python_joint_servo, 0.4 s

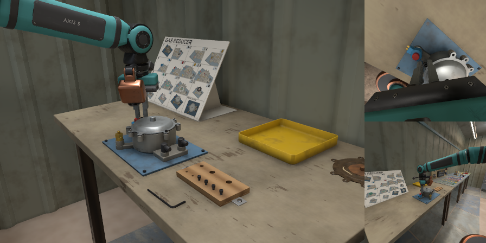R joints 2 8 100 0 73 136, 712 -21 84, 0 0 -100, 67 -74 0, 13. Base. Camera 194 -791 383, 62 70 -34, 74 -68 -5
arm.servo_j([0.033, 0.140, 1.740, -0.002, 1.272, 2.377])
arm.gripper.move(0.013)
base.move(0.000, 0.000, 0.000)

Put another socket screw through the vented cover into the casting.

arm.servo_j([0.101, 0.118, 1.688, 0.002, 1.351, 2.156])
